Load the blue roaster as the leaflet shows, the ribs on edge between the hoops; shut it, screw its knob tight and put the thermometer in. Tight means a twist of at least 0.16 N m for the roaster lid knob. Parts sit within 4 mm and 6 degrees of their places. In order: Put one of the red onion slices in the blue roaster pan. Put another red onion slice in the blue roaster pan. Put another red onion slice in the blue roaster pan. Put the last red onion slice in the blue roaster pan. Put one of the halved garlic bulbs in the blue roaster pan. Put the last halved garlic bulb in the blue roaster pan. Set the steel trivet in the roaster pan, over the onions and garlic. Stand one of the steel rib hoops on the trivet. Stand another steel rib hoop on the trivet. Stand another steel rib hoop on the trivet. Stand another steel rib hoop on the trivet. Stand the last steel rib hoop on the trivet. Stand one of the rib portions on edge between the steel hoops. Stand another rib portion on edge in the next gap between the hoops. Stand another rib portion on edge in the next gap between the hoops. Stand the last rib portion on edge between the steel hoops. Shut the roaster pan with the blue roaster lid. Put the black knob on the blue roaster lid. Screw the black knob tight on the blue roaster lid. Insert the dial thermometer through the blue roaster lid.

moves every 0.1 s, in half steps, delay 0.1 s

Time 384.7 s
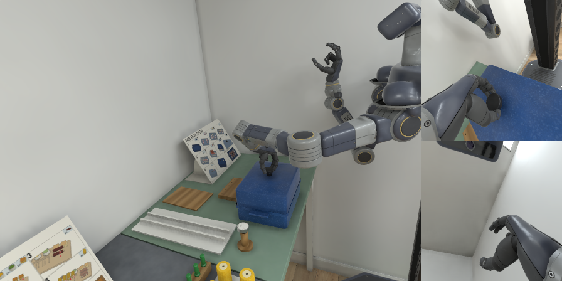C519 R623517550436426520573433489067t515506624i523588626m506588625r490540566l478539560e671641542 L548629504501600501409501460035t515478624i524428625m506428625r490458556l478459551e560575431

L504498500498544502500
hold
hold
hold
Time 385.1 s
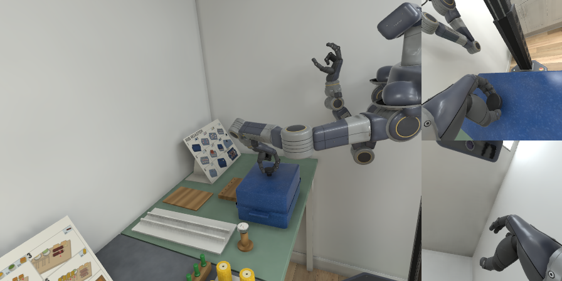C519 R623517549436426520574433489067t515506624i523588626m506588625r490540566l478539560e671641542 L548629504500600500402500478035t516478624i524428625m506428625r490458556l478459551e560574437

L504498498500498500500t500482496i499509499m500508498
L504498498500494500500t500497500i500501500m500501500
L504498498500488500500t500501500i500499500m500499500
L504498498500478502500t500502500i500497500m500498500
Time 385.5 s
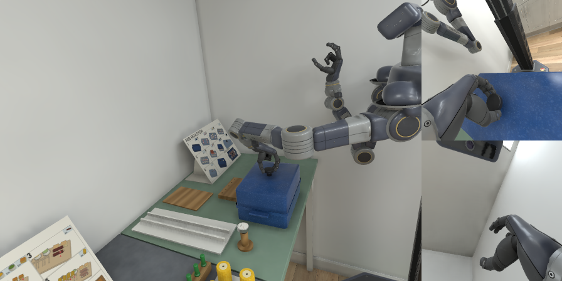C519 R623517550436426520574433489067t515506624i523588626m506588625r490540566l478539560e671641542 L548629504501600501404501474038t515481625i524427625m506427625r490458556l478459551e560574436

L502500498498448502500t501502500i500496500m500496500e505502448
L500500498498416500500t501505500i500494500m500494500r500501501l500501501
L502498498500404500500i500496500r501503503l500501504e520504404
L502498498502402502500r500501506l500501503
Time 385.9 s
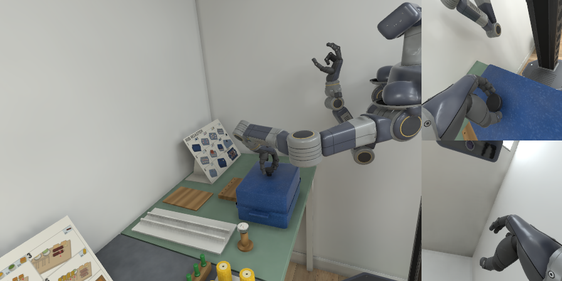C519 R623517550436426520574433489067t515506624i523588626m506588625r490540566l478539560e671641542 L548629504500600499431500428049t516485625i524422625m506422625r490459557l478459553e562575420

L502498498502400502500t499501500i500499500r500500505l501502503e527484418
L502498500502402500500t499500500r500501503l501502503
L502498500502414500500r500500502l501501503e518440458
L504500500502428500500t500499500r500500502e512416483
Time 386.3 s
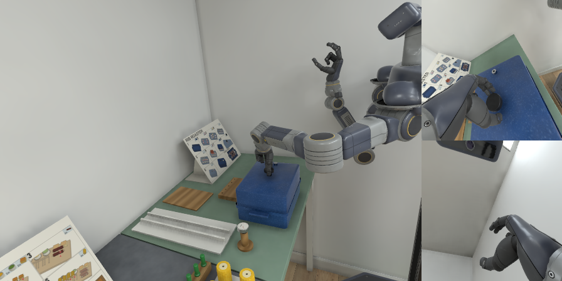C519 R623517549436426520574433489067t515506624i523588626m506588625r490540566l478539560e671641541 L548629504500600500496500400051t515486625i524421625m506421625r490460563l479462557e567567405

L504500500500434502500r500500502l500500502
L504498500500438500500r500500502e505444507
L504498500502444500500r500500502e499490506
L502500498500444500500e493524505
